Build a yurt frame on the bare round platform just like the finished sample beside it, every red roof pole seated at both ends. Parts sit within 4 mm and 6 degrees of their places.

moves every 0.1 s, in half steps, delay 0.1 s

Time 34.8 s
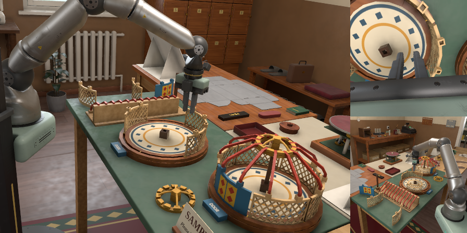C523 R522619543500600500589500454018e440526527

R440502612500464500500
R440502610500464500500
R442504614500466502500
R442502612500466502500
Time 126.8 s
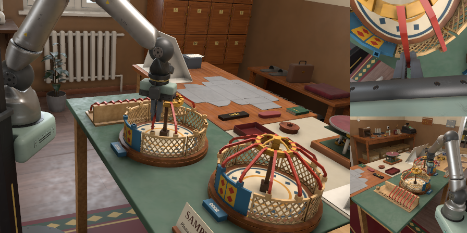C523 R497619510500600500596500472006e421514530

R502510504
R500510502
R500510500502500498500
R500510500
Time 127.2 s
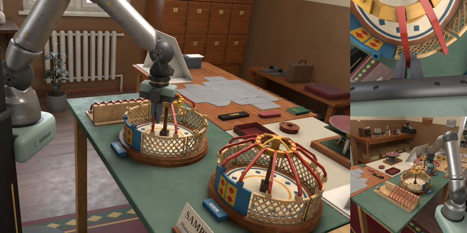C523 R497621511501600500596500472006e422514529

R500510500
R500512500
R500510500
hold
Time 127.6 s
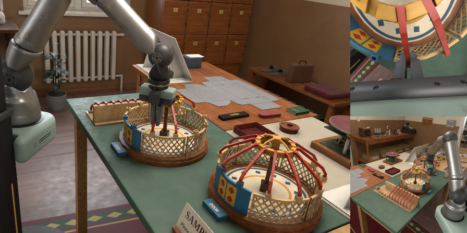C523 R497623511501600501596500472006e423515529

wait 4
R502500502
hold
hold
hold
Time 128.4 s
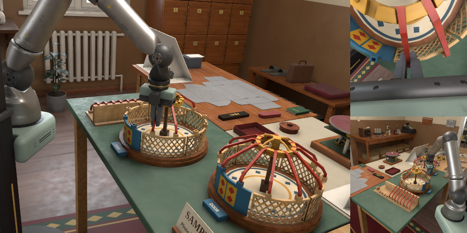C523 R497623511501600501596500472006e423515529

R500500500500500500516
hold
hold
hold
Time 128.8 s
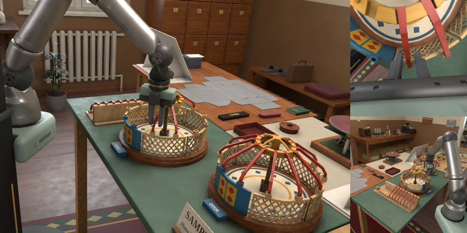C523 R497623511501600501596500472022e423515529

R500492500
R500472500
R498444504500502500500
R495414518500508500500
